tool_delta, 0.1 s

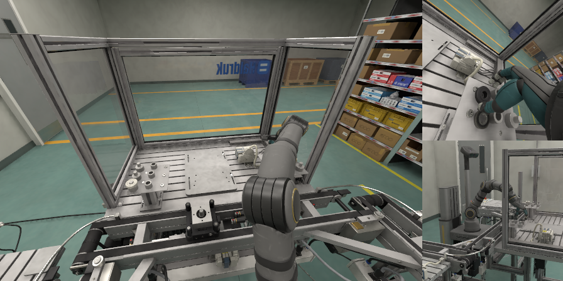R 267 418 569, -6 100 2, 20 -1 98, 48, tips 13 9 105, 20 69 105, 5 70 105. Base. Camera 571, 0 53 85, 100 0 0

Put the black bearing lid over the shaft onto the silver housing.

R501499511499508505501t500500500i500500500m500500500
